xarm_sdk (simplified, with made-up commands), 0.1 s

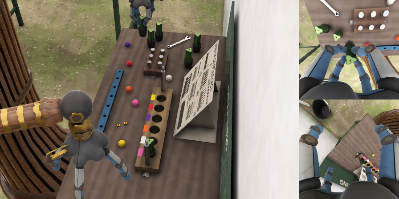R 557 -593 381, 0 0 -100, 0 100 0, 195, tips 0 -110 179, 109 0 179, 0 109 179, -109 0 179. L 511 487 216, 0 0 -100, 67 -74 0, 28, tips 0 23 179, 24 0 179, 0 -24 179, -24 0 179. Base. Camera 859 -1196 1328, -13 69 -71, 99 17 -2
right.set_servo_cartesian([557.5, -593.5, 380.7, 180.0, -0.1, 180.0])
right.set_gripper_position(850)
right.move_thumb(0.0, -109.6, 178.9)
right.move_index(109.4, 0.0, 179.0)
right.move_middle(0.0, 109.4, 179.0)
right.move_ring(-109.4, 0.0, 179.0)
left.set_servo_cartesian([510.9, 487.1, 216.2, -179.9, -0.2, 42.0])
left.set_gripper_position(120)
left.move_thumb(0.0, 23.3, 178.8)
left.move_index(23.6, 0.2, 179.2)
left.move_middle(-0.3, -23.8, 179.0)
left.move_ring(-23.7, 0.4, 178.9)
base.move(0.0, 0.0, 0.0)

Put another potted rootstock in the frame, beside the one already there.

right.set_servo_cartesian([557.4, -593.5, 380.4, 179.9, 0.0, 180.0])
left.set_servo_cartesian([523.6, 434.4, 210.7, -179.9, -0.1, 42.2])
left.set_gripper_position(57)
left.move_thumb(0.0, 19.1, 177.1)
left.move_index(15.5, 0.2, 175.3)
left.move_middle(-0.1, -15.9, 175.4)
left.move_ring(-15.4, 0.1, 175.5)
